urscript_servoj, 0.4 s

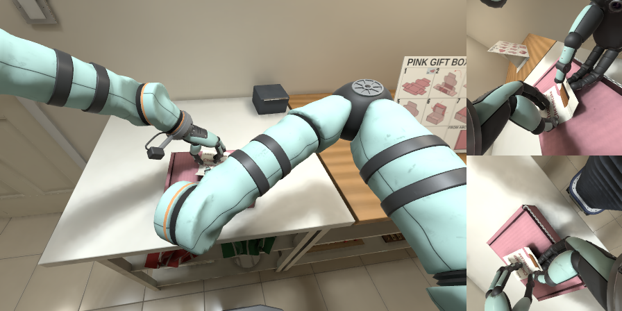R joints 103 28 -84 126 98 -126 -17, 431 -2 968, 98 -1 -20, -20 -5 -98, 13, tips 12 26 105, 17 53 105, 4 49 104. L joints 129 41 -126 97 -17 25 107, 500 -1 947, 7 0 -100, -7 100 -1, 25, tips 15 -21 104, 18 -58 104, 4 -59 104. Torso joints 204. Base. Head -8 38. Camera 168 -12 1324, 67 -11 -74, -14 -99 2
servoj([1.7939, 0.4937, -1.4728, 2.2041, 1.7058, -2.2068, -0.2975]) # right
rq_move(215) # right
set_thumb([0.012, 0.026, 0.105]) # right
set_index([0.017, 0.053, 0.105]) # right
set_middle([0.004, 0.049, 0.104]) # right
servoj([2.2561, 0.7209, -2.2053, 1.7003, -0.3049, 0.4403, 1.8688]) # left
rq_move(175) # left
set_thumb([0.015, -0.021, 0.104]) # left
set_index([0.018, -0.058, 0.104]) # left
set_middle([0.004, -0.059, 0.104]) # left
set_torso([0.204])
set_base([0.000, 0.000, 0.0000])
set_head([-0.1404, 0.6572])

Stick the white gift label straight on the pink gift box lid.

servoj([1.7922, 0.4108, -1.5758, 2.2818, 1.6986, -2.2503, -0.0793]) # right
rq_move(248) # right
set_thumb([0.014, 0.037, 0.102]) # right
set_index([0.017, 0.050, 0.104]) # right
set_middle([0.004, 0.048, 0.104]) # right
servoj([2.2299, 0.7039, -2.1887, 1.5838, -0.3235, 0.5421, 1.8219]) # left
rq_move(156) # left
set_thumb([0.012, -0.017, 0.105]) # left
set_index([0.018, -0.062, 0.105]) # left
set_middle([0.003, -0.061, 0.105]) # left
set_base([0.000, 0.000, 0.0001])
